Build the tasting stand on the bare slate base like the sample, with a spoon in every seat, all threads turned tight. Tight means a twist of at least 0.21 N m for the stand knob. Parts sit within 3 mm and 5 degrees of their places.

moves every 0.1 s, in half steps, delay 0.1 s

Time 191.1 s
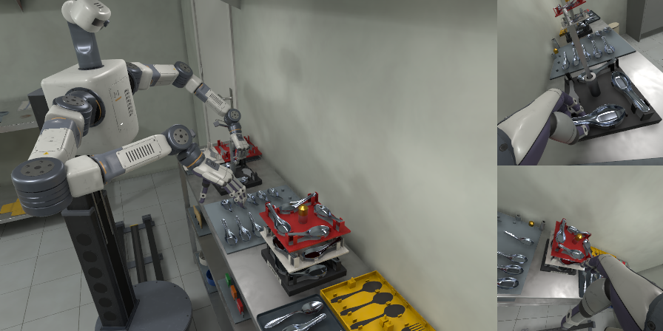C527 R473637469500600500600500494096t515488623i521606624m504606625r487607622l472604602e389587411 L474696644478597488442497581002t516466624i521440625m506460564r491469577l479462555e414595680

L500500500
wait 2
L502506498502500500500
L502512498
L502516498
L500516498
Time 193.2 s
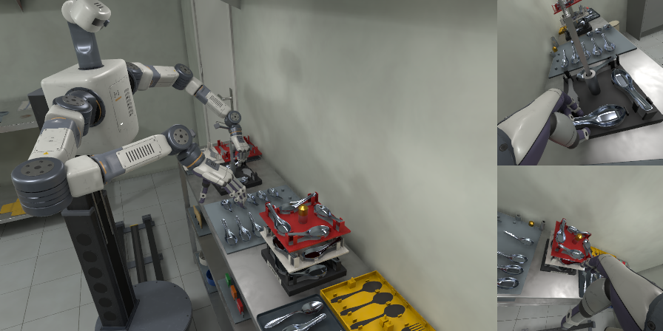C527 R473637469500600500600500494096t515488623i521606624m504606625r487607622l472604602e389587411 L475697643478597489442496581014t515473624i516433626m507457574r491461568l479461559e413595681

L500396502r500499499
L500368500
L500350500e450440527
L500350498r499499499
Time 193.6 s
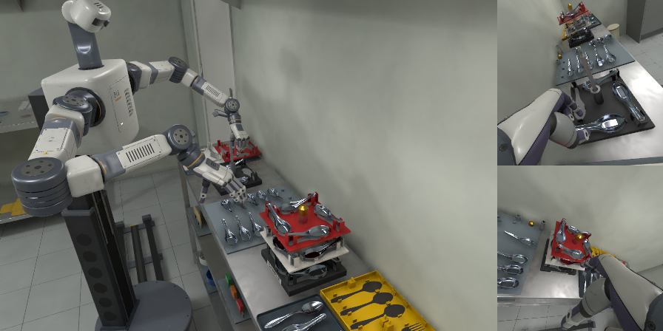C527 R473637469500600500600500494096t515488623i521606624m504606625r487607622l472604602e389587411 L475676643479597489442496581014t515474624i515433625m507457574r491460567l479461559e404585686

L501362494500502500500
L500386488500506502500
L499404480500512502500
L499422467500518502500
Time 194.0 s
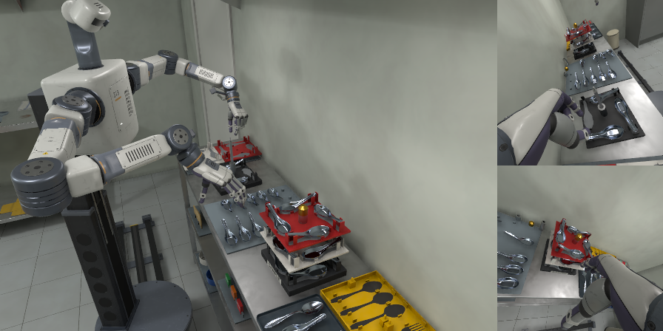C527 R473637469500600500600500494096t515488623i521606624m504606625r487607622l472604602e389587411 L475653642479597490443496582014t515474624i515433625m507457574r490460566l479461559e399580688

L500436456500522500500
L500454445500528500500
L499474439500532502500
L499492427500538502500e557494482
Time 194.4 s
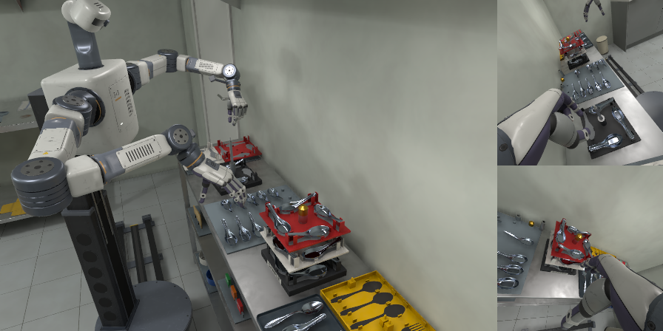C527 R473637469500600500600500494096t515488623i521606624m504606625r487607622l472604602e389587411 L474639635477597493455496589014t515474624i515433625m507457574r490460566l479461559e401579687

L498506417500542500500e567496473
L497520409500546500500e576500467
L496532406500546502500
L496544402498550502500
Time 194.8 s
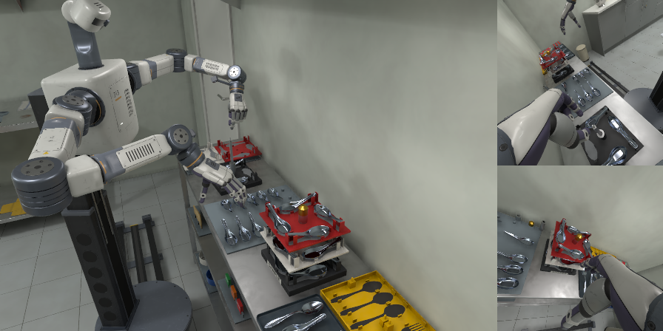C527 R473637469500600500600500494096t515488623i521606624m504606625r487607622l472604602e389587411 L474640620476597500481495598014t515474624i515433625m507457574r490460566l479461559e414578682

L495556398498552500500
L496570390500556500500e599532422
L495580382500560500500e603534404
L494590374500564500500e602544386
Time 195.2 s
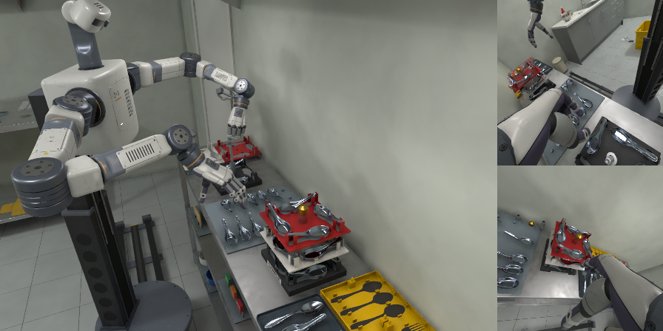C527 R473637469500600500600500494096t515488623i521606624m504606625r487607622l472604602e389587411 L473652598477597509521495598014t515474624i515433625m507457574r490460566l479461559e437585666

L493596372500566500500e597556365
L493600370500566500500e583562350
L493598372498564500500e566562340
L492594376498562498500e547562335
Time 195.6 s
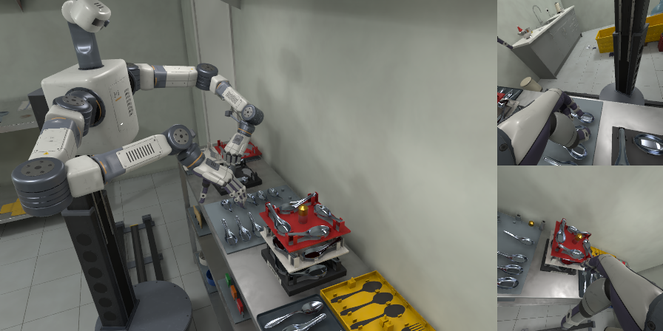C527 R473637469500600500600500494096t515488623i521606624m504606625r487607622l472604602e389587411 L472668576482597517556496582014t515474624i515433625m507457574r490460566l479461559e450593645

L491588385500558498500e528560336
L493578408500548498500e511552356
L496570435500534500500
L499554467498518498500
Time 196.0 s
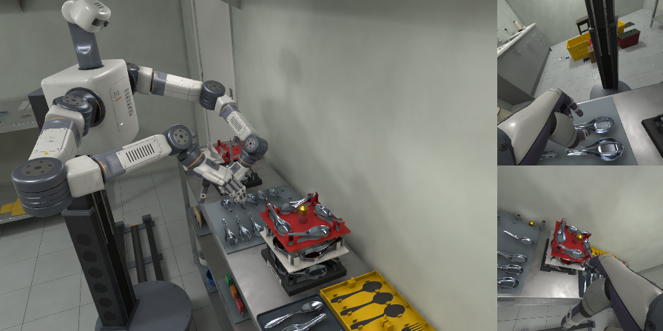C527 R473637469500600500600500494096t515488623i521606624m504606625r487607622l472604602e389587411 L471686555490597523583496555014t515474624i515433625m507457574r490460566l479461559e457605614

L498542488
L500522500
L500510500500500500500
hold
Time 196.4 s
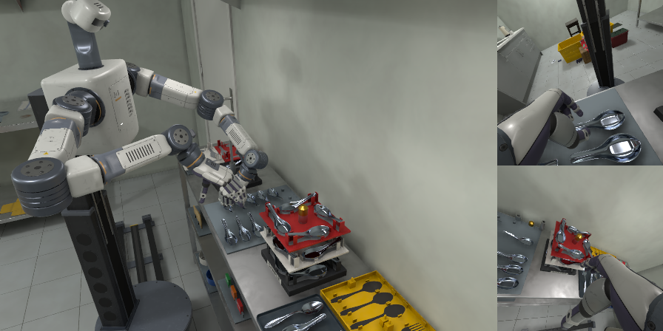C527 R473637469500600500600500494096t515488623i521606624m504606625r487607622l472604602e389587411 L470694550492597523587496548014t515474624i515433625m507457574r490460566l479461559e455610605

hold
hold
hold
hold
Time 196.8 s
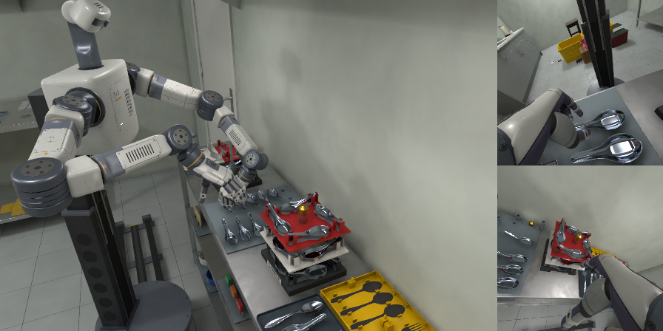C527 R473637468500600500600500494096t515488623i521606624m504606625r487607622l472604602e389587411 L470694550492597523588496548014t515474624i515433625m507457574r490460566l479461559e455610605

L500516502
L500530502
L500538502
L500534500
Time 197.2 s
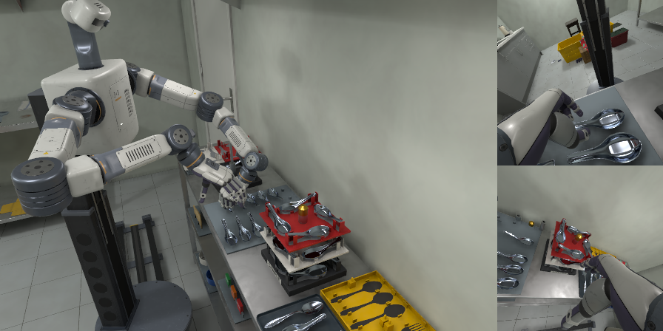C527 R473637469500600500600500494096t515488623i521606624m504606625r487607622l472604602e389587411 L470697550492597523587496548014t515474624i515433625m507457574r490460566l479461559e454612604

L500526500
L500516500
hold
hold
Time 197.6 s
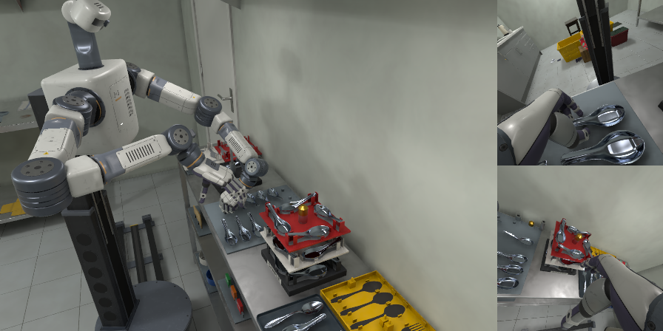C527 R473637469500600500600500494096t515488623i521606624m504606625r487607622l472604602e389587411 L470703551492597523587496548014t515474624i515433625m507457574r490460566l479461559e452616601

L500500500
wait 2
Lt501492500i504508500m499501493r500504501l500501495
hold
Lm499502494
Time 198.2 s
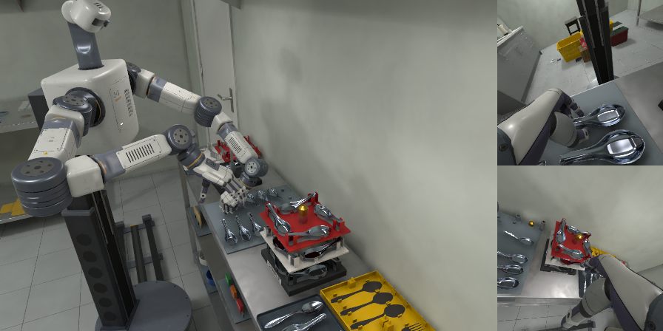C527 R473637469500600500600500494096t515488623i521606624m504606625r487607622l472604602e389587411 L470703551492597523588496548009t516470624i517436626m506457570r490462567l479461557e453616601

Li503502500m499502495r501503502
Lm500502497r501502503
Lr500502503
Lr500502503
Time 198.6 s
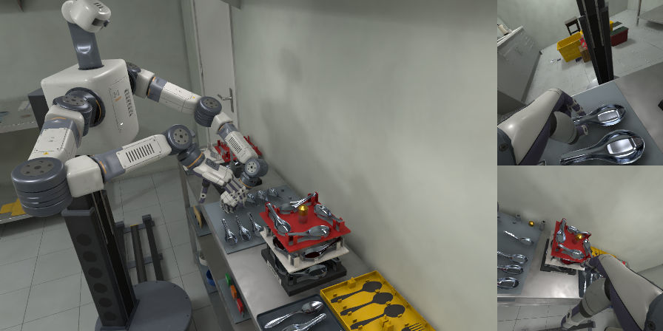C527 R473637469500600500600500494096t515488623i521606624m504606625r487607622l472604602e389587411 L470703551492597523587496548001t516466624i521440626m505459564r491465569l479462554e453616601

Lr500502503
Lr500502503
Lr500502504
Lr500501504
Lr500501504
hold
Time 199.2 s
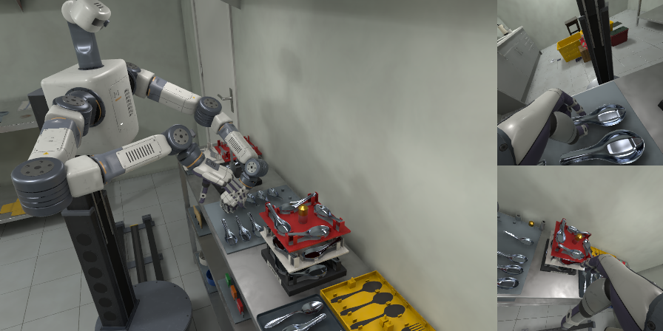C527 R473637469500600500600500494096t515488623i521606624m504606625r487607622l472604602e389587411 L470703551492597523587496548001t516466624i521440626m506460564r491469576l479462554e453616601

L500492500
L500476500
L507456509e516468527
L515442522500498498500e520456541
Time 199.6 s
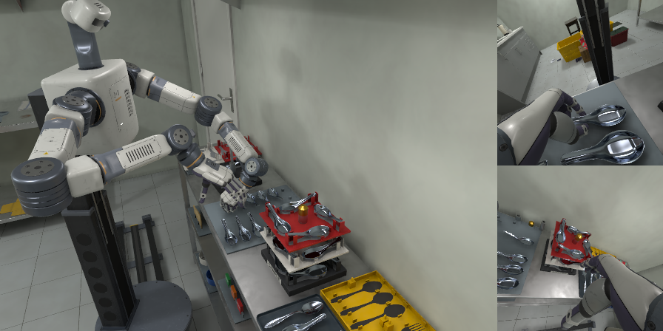C527 R473637469500600500600500494096t515488623i521606624m504606625r487607622l472604602e389587411 L470701551492597523587496548001t516466624i521440626m506460564r491469578l479462554e453615602

L528442547501496496500
L538454570501494494500
L550468596503490492500
L556480615503488492500e499472577
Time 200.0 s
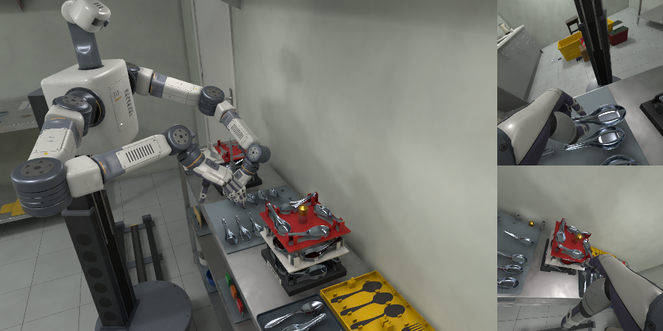C527 R473637468500600500600500494096t515488623i521606624m504606625r487607622l472604602e389587411 L475691558494597523586493550001t516466624i521440626m506460564r491469578l479462554e456607612

L558488628505486491500e495472578
L553494631505488491500e489476573
L545496632505490493500e484484570
L539498635503492494500e482486564
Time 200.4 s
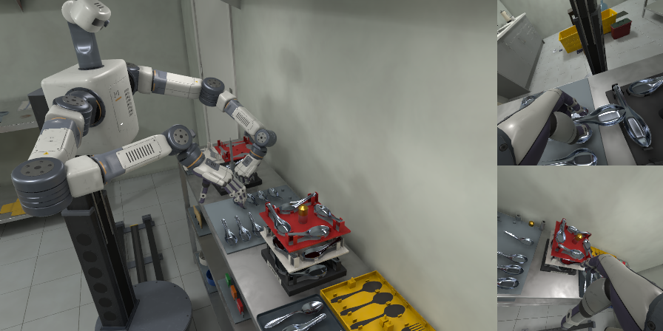C527 R473637469500600500600500494096t515488623i521606624m504606625r487607622l472604602e389587411 L487688585498597526581486558001t516466624i521440626m506460564r491469578l479462554e455601630

L531500634503496496500
L522502623
L513512601
L507528576
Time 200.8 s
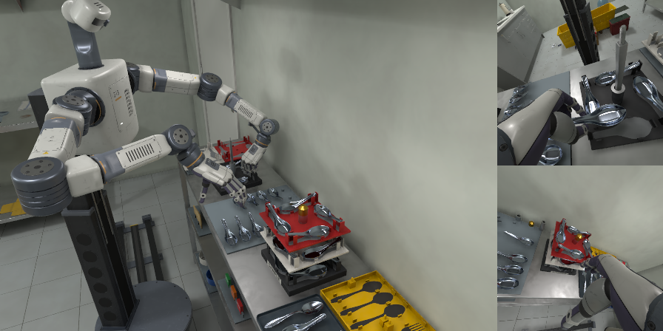C527 R473637469500600500600500494096t515488623i521606624m504606625r487607622l472604602e389586411 L493688610500596527579484560001t516466624i521440626m506460564r491469578l479462554e451601640

L505538545
L503538521
L501528504500500498500
hold
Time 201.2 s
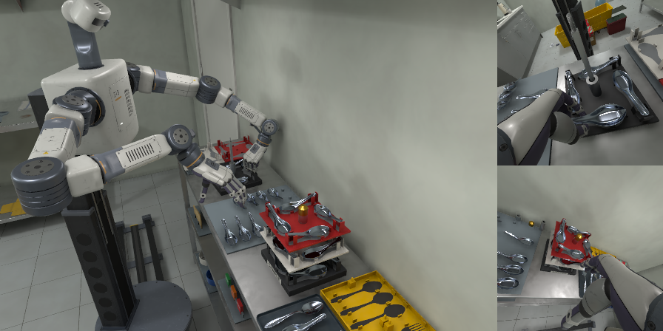C527 R473637469500600500600500494096t515488623i521606624m504606625r487607622l472604602e389587411 L494693618500596527579484560001t516466624i521440626m506460564r491469578l479462554e450604639

hold
hold
hold
hold
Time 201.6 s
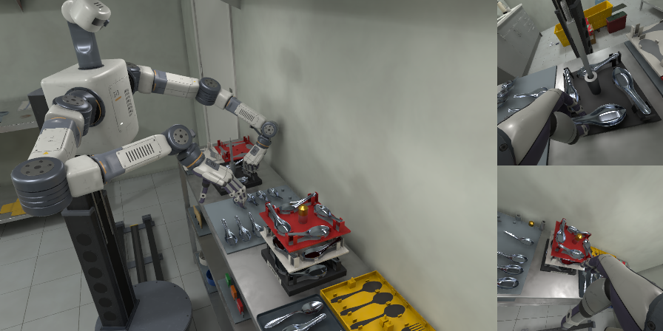C527 R473637469500600500600500494096t515488623i521606624m504606625r487607622l472604602e389587411 L494695618500596527579483560001t516466624i521440626m506460564r491469578l479462554e450605639

L498500498502502500500
L496502497
L496508497
L498512498
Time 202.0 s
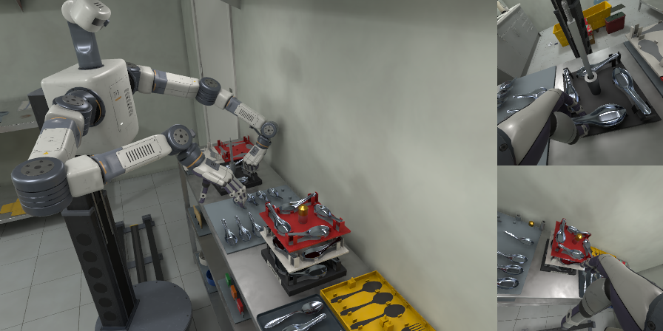C527 R473637469500600500600500494096t515488623i521606624m504606625r487607622l472604602e389587411 L493696618501596528579483559001t516466624i521440626m506460564r491469578l479462554e450605639

L500516498
L500516500
L500512500500502502500
hold
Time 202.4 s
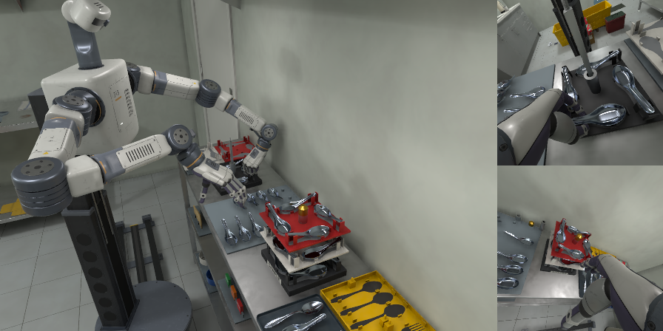C527 R473637469500600500600500494096t515488623i521606624m504606625r487607622l472604602e389587411 L493699618500596527579483559001t516466624i521440626m506460564r491469578l479462554e450607637

hold
hold
hold
hold
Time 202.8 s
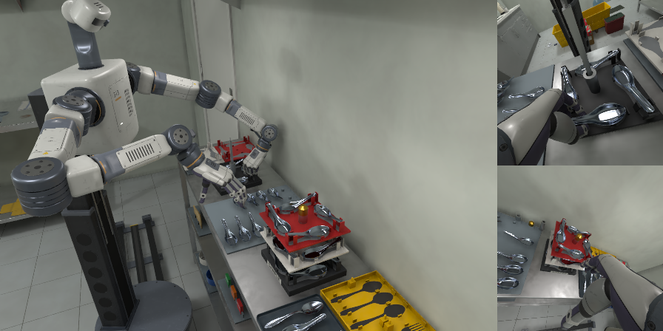C527 R473637469500600500600500494096t515488623i521606624m504606625r487607622l472604602e389587411 L493699618500596527580484558001t516466624i521440626m506460564r491469578l479462554e450608636

L500500500
hold
hold
Lt499508500i495493500m501498509r500492490l500500504
hold
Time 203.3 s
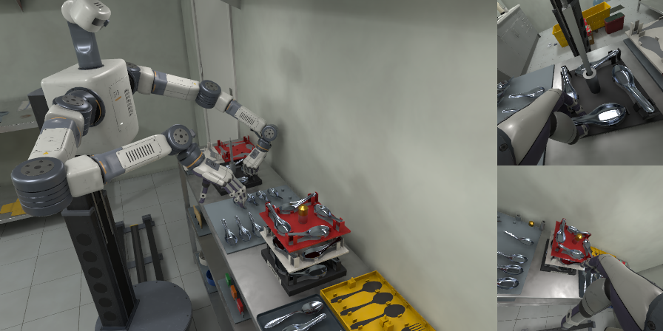C527 R473637469500600500600500494096t515488623i521606624m504606625r487607622l472604602e389587411 L493699618500596527580483558001t516466624i521440626m506460564r491469578l479462554e450608636

L500498500i496494500l500499504e504492501
L500496500i497498500m500498503l500499502
Lr500499499
hold
